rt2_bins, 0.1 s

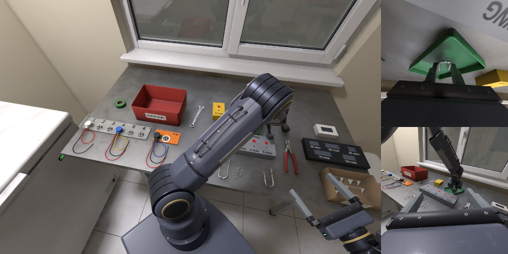R 398 -37 207, 34 94 -7, 92 -32 22, 110. L 637 296 23, 34 48 -81, -82 58 0, 33. Camera 20 59 695, 38 48 -79, 78 -62 0

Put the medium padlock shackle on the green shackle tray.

0 128 128 128 128 128 128 0 128 129 128 128 128 128 255
